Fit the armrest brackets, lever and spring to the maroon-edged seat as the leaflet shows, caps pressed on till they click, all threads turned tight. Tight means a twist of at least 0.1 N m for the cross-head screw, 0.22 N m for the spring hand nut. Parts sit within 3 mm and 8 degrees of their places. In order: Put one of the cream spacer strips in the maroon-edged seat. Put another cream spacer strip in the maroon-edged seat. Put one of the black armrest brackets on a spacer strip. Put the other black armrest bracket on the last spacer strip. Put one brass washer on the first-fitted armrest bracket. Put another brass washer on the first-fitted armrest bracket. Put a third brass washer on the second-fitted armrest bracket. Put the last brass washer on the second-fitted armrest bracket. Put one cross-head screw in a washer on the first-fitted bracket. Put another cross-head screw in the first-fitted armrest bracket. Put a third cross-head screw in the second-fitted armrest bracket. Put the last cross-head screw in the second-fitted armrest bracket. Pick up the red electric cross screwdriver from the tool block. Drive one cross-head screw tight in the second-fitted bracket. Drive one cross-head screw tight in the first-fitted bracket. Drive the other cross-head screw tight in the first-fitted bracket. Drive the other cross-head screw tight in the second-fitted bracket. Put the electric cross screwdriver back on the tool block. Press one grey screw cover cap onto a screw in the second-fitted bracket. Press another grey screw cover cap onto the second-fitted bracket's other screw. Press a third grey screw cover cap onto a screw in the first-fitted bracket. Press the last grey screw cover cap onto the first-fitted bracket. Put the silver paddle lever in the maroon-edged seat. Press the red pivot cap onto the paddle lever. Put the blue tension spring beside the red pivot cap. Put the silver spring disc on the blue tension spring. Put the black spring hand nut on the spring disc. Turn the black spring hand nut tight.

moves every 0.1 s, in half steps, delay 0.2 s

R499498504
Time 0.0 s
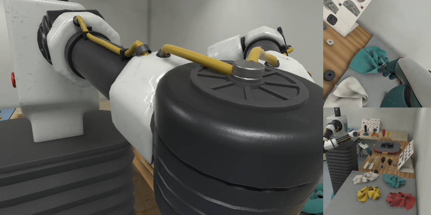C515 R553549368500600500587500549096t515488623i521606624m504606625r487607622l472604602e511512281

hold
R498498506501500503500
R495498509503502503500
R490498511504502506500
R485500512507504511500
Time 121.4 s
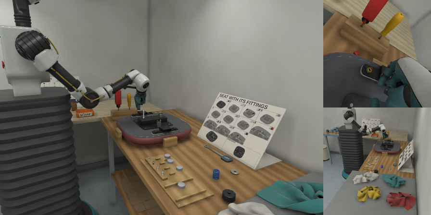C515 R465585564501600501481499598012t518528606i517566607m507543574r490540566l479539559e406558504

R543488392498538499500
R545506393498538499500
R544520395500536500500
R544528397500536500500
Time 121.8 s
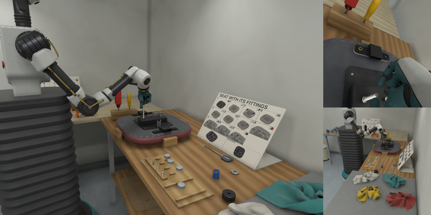C515 R474580543501600500507500600012t518528606i517566607m507543574r490540566l479539559e410563485

R543534399500536500500
R543534399500536500500
R543534399500536500500
R541534398500536500500
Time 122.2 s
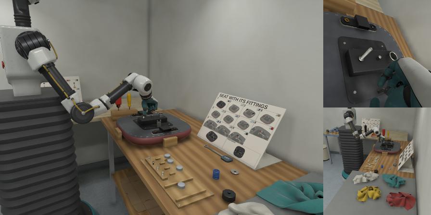C515 R484587521500600500532500595012t518528606i517566607m507543574r490540566l479539559e411564462

R541536398500536500500
R544534397499536497500
R544534397499536497500
R544534397498536499500
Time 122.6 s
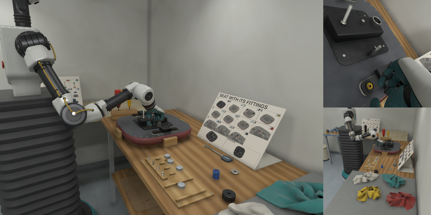C515 R493594500499600500555500583012t518528606i517566607m507543574r490540566l479539559e411560442

R544534397500536500500
R543534399501536498500
R540534400499536497500
R542534402498534499500
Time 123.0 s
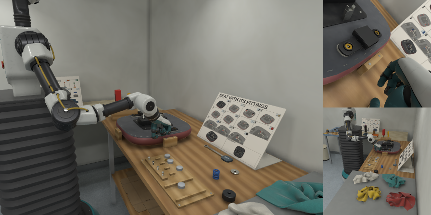C515 R502602479500600500574500567012t518528606i517566607m507543574r490540566l479539559e411554430

R533526420500528500500
R522518444501520498500
R511508470499512497500
hold
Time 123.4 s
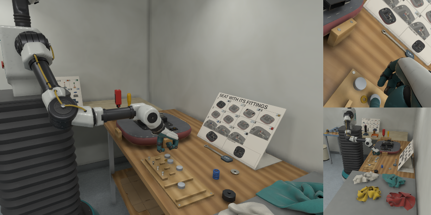C515 R510609460500600501587500549012t518528606i517566607m507543574r490540566l479539559e412551427

R500496500
hold
hold
R492508510
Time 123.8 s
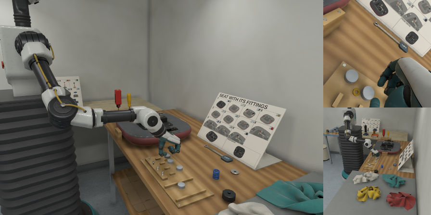C515 R511610457501600500589499546012t518528606i517566607m507543574r490540566l479539559e412551427

R489520519499502502500
R484534526499504502500
R485542529500504500500
R489538519
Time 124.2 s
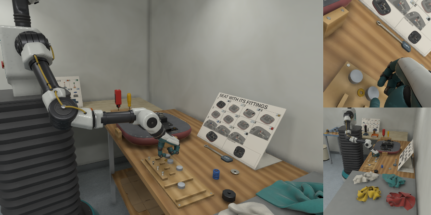C515 R509614460500600500589500545012t518528606i517566607m507543574r490540566l479539559e411554431

R497526509
R499512502
hold
hold
